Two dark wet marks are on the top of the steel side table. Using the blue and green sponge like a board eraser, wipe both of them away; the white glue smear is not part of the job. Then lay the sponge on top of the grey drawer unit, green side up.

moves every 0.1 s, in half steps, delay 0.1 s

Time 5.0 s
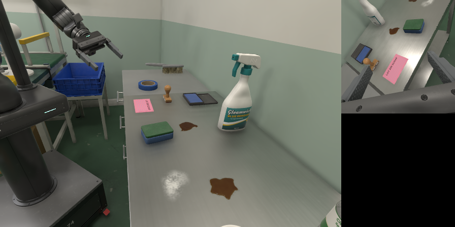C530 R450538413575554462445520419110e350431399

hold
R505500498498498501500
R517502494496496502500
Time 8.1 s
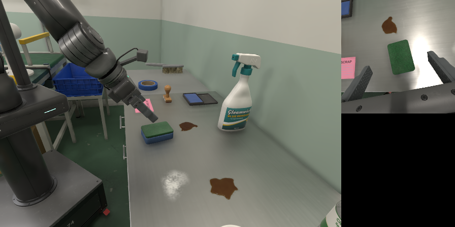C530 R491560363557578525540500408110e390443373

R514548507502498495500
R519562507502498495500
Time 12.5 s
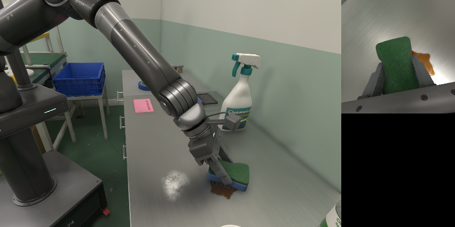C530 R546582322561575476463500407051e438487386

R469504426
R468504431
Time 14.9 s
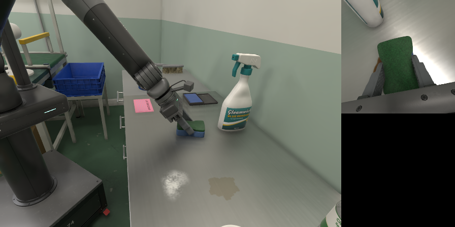C530 R528582376566575495492500400051e419466371

R504506577e514500551
R499506571e510500542
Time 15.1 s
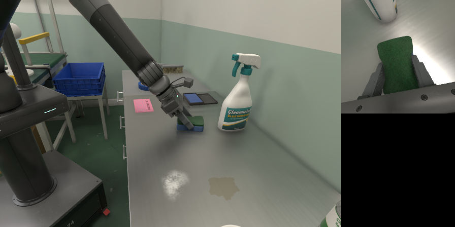C530 R528582387565575495492500400051e421466378

R494504553e505500526
R490504507e498498496
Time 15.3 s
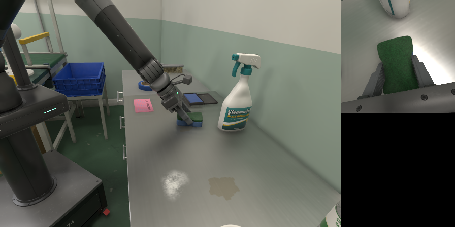C530 R528582391566575495492500400051e422466380

R490504458e493500470
R491506427e490502454
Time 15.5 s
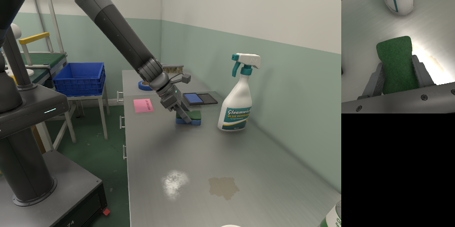C530 R527582391565575495493500400051e421465381

R492506420e490504450
R493504417e488504450
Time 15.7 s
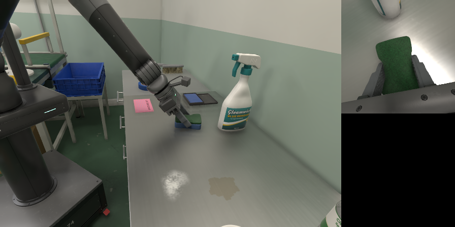C530 R526582381566575495493500400051e419465373

R493500417e487502457
R494480434e483488488
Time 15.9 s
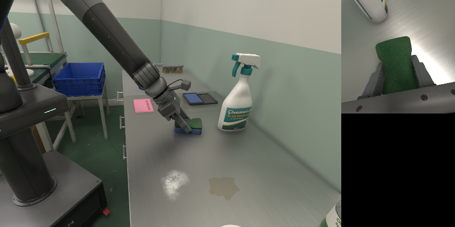C530 R526582375565575495493500400051e419465370

R497460455e482474524
R499458474e485472540
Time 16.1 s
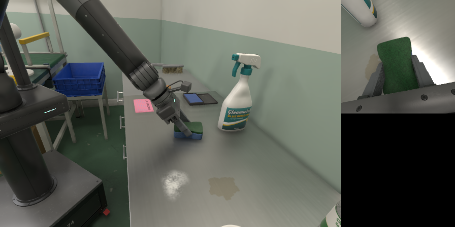C530 R525579369565576495493500400051e417464368

R500468485e490480535
R499484494e497490521
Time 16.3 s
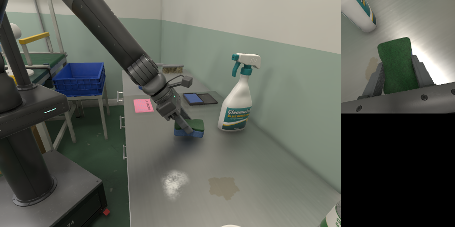C530 R525574366565576495493500400051e415460374

Re500496509
R500500500
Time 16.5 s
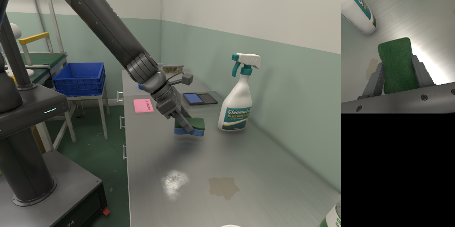C530 R525574366565576495493500400051e414460375

hold
hold
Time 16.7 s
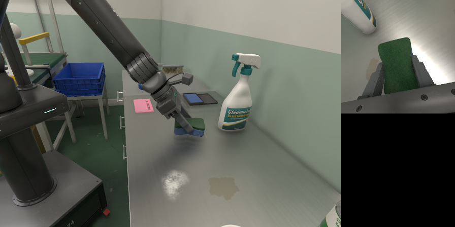C530 R525573366565576495493500400051e415460375

R499494507
R498486519500498500500
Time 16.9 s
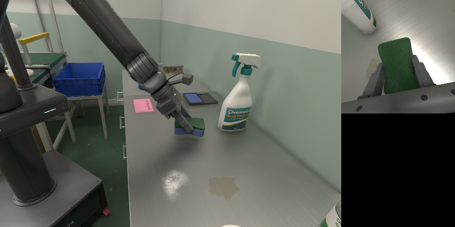C530 R525573366565576495493500400051e415460375

R498474538500494500500
R498462554500492500500
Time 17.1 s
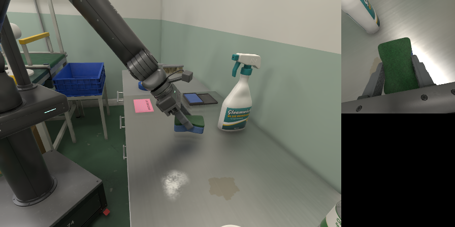C530 R525571370565576497495500400051e414458381

R497454576500490500500
R495450586498488501500
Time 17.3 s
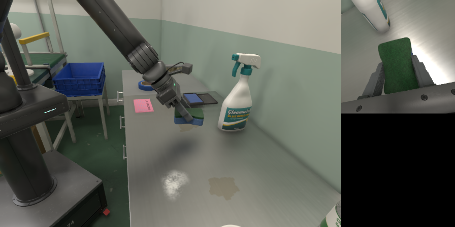C530 R525567376565576498497500400051e413456386

R494454593498486501500
R496456597500486500500
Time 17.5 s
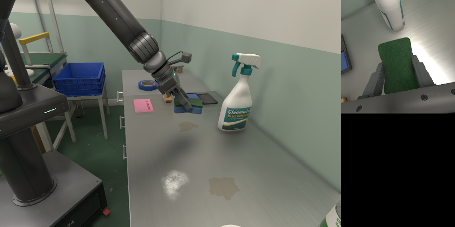C530 R524562386565576501502500400051e410454396

R496464598500486500500
R495468601500486500500
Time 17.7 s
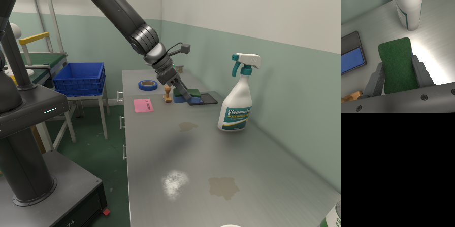C530 R523557396565576505508500400051e408452403

R495474601500486500500
R494476604500486500500
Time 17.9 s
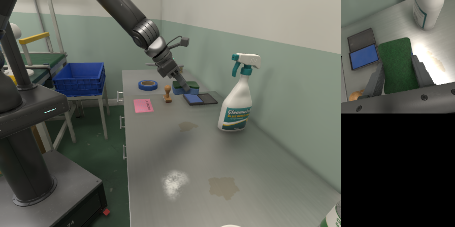C530 R523554407565576508513500401051e405451409

R494482604500484500500
R495488605500484500500
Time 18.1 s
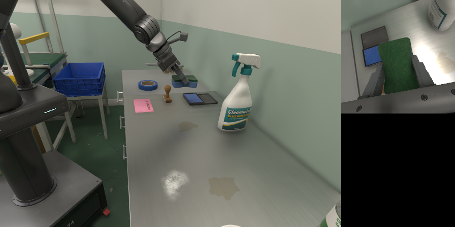C530 R522552422564576513520500402051e402450417

R494494604500486500500
R494500608500484500500
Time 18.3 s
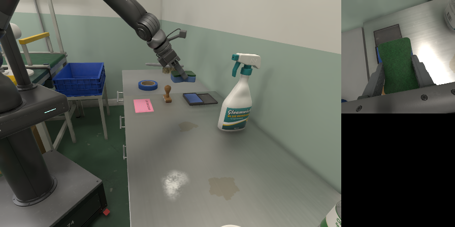C530 R522551433563576516525500403051e401451421

R495506605500484500500
R494512604500484500500
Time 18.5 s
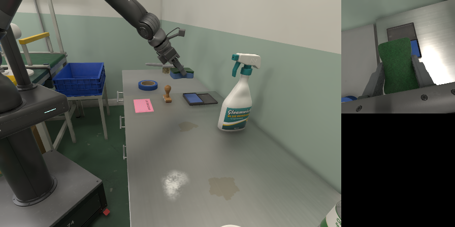C530 R521551444562576520531500405051e401452426

R493516604502484499500
R494522604502486499500
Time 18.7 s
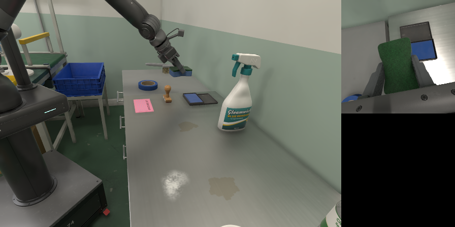C530 R521553453561576523535500406051e401453428

R494530602500486500500
R494532597500486500500
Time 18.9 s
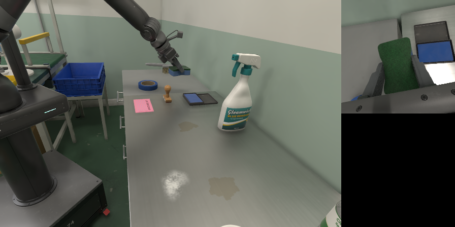C530 R520555464560576526540500408051e402455431

R494532584500488500500
R497530570500490500500
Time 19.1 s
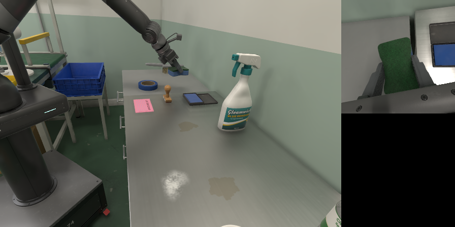C530 R519559474558576529545500411051e404458436

R498522549502492499500
R499514527
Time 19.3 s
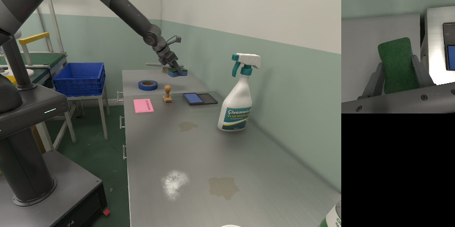C530 R519562481557576531548500412051e405461439

R499506512500498500500
hold
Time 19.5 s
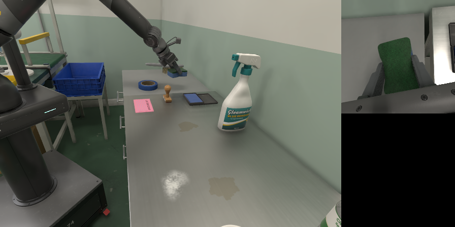C530 R519564484557576532549500413051e406463440

hold
hold
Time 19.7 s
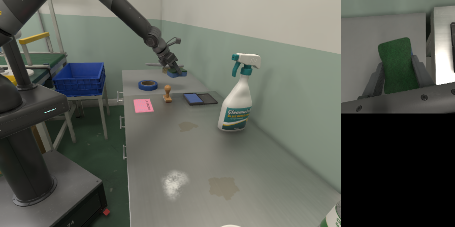C530 R519564484557576532549500413051e406463440

hold
R500506504
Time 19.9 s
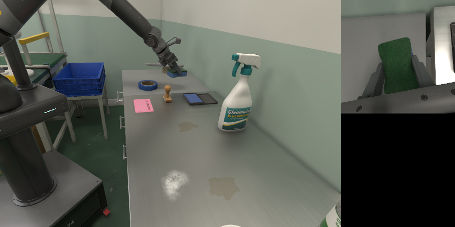C530 R519564484557576532549500413051e406463440

R501516511
R501532522
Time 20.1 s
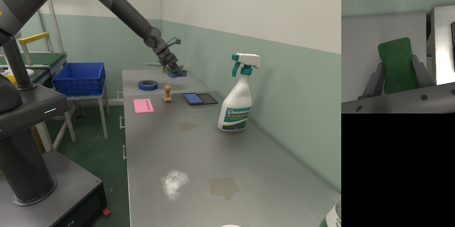C530 R519565485557576532549500413051e407464441

R501544530
R499562540
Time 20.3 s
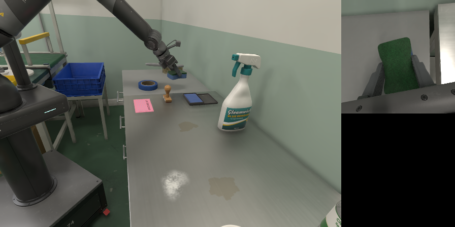C530 R519569487557576532549500413051e408465442

R499570542
R501568530
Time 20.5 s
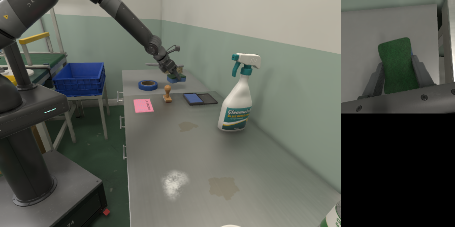C530 R519578493557576532549500413051e412472445

R499556518
R500540509
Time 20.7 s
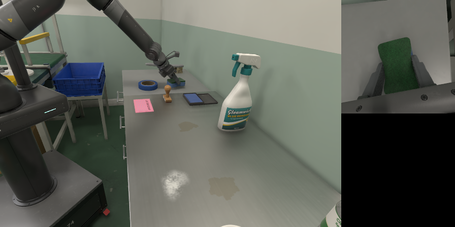C530 R519583494557576532549500413051e413474446

R499526503
R500512500
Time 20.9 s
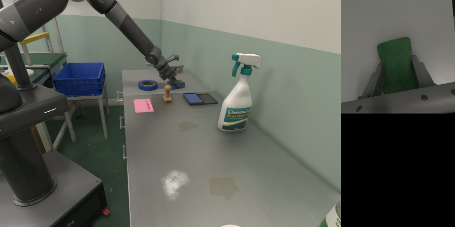C530 R519587495557575532549500413051e417477444

R499508498
hold
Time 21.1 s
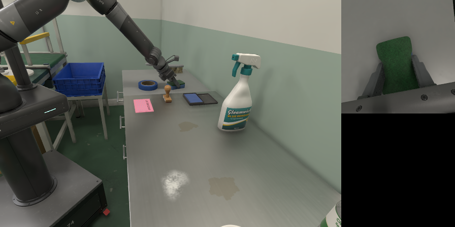C530 R519587495557575532549500413051e417477444

hold
R500506500500500500526
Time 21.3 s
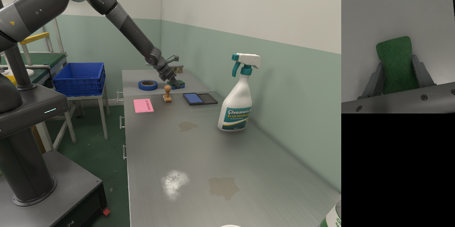C530 R519587495557575532549500413051e417477444

hold
hold
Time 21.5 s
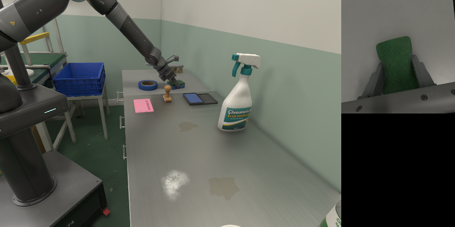C530 R519587495558575532549500413051e418477443

hold
hold
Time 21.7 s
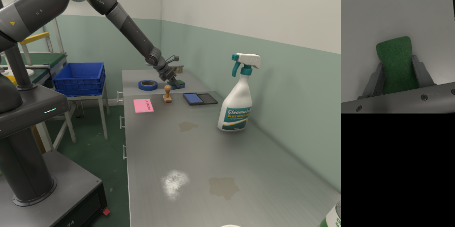C530 R519587495558575532549500413061e418477443

hold
hold
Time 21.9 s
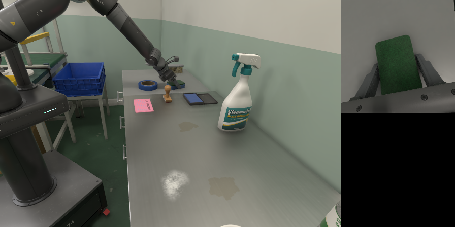C530 R519588495557575532549500413074e418477443

hold
R497498499500500500533
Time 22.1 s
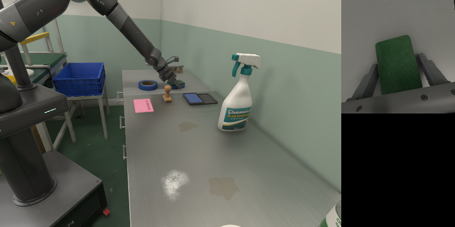C530 R519588495557575532549500413077e418477443

R495490498
R493476494
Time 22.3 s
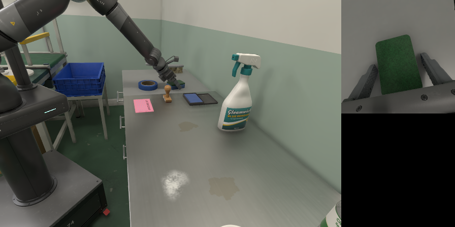C530 R518587495557575532549500413095e417476443

R485456491
R479438488
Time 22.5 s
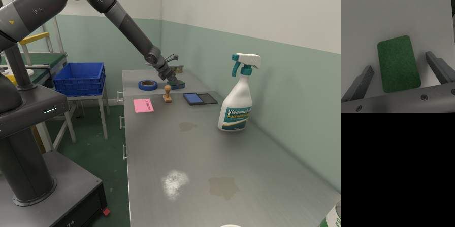C530 R518584494557575532549500413109e416475443

R474418486
R471408485
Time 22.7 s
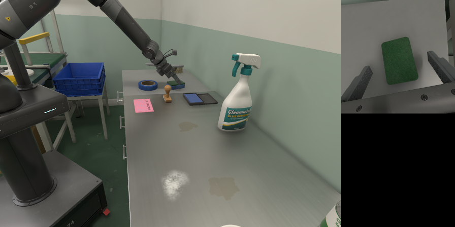C530 R515577493557575532549500413110e412470443

R474414486
R478428486
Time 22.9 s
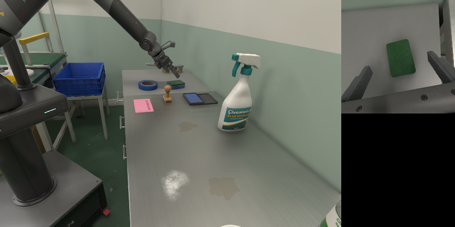C530 R512567491557575533549500413110e405464444

R484450490
R491468495
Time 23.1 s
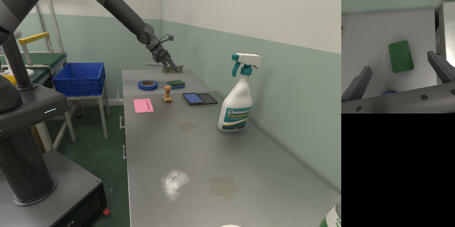C530 R510560490557575533549500413110e399459444

R497486497
hold
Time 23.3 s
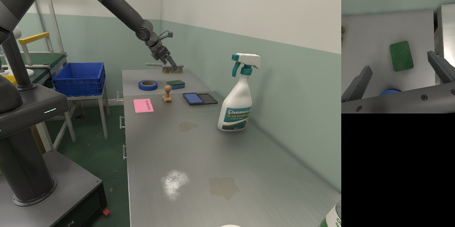C530 R509557489557575532549500413110e396458444

hold
hold
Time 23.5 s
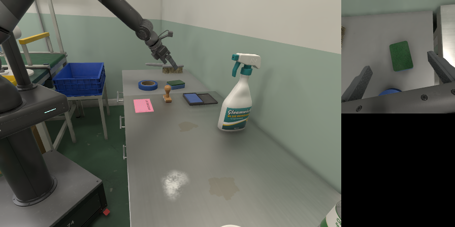C530 R509557489557575532549500413110e396457444

hold
hold
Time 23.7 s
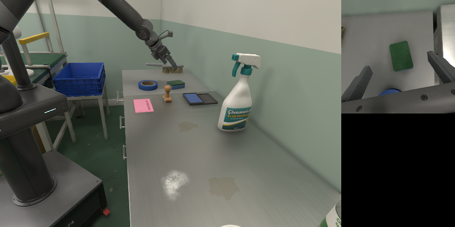C530 R509557489557575532549500413110e396457444

hold
hold
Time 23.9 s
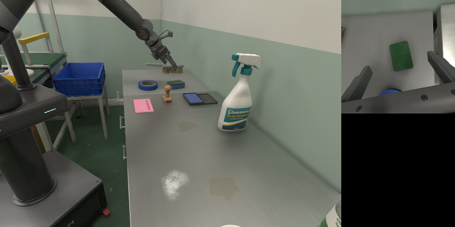C530 R509557489557575532549500413110e396458444

hold
hold
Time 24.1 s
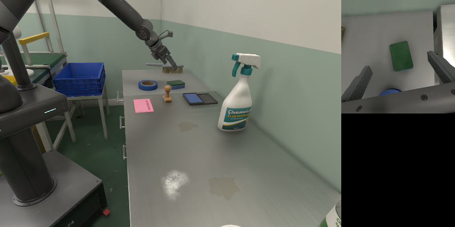C530 R509557489557575532549500413110e396458444

hold
hold
